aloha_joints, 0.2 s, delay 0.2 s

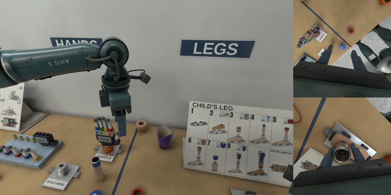R joints 93 68 -112 98 -93 75 162, 427 -394 80, -6 -6 -100, -75 66 1, 51. L joints 111 40 -93 106 -72 97 6, 420 154 308, -1 2 -100, -86 -50 -1, 57. Torso joints 395. Base. Camera 119 17 571, 87 16 -47, 19 -98 0
[1.935, 0.703, -1.617, 1.849, -1.255, 1.700, 0.113, 0.51, 1.616, 1.181, -1.956, 1.711, -1.622, 1.306, 2.834, 0.46, 0.395, 0.000, 0.000, 0.000]

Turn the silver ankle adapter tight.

[1.927, 0.706, -1.622, 1.855, -1.263, 1.692, 0.115, 0.51, 1.612, 1.189, -1.966, 1.730, -1.656, 1.278, 2.419, 0.46, 0.400, 0.000, 0.000, 0.000]
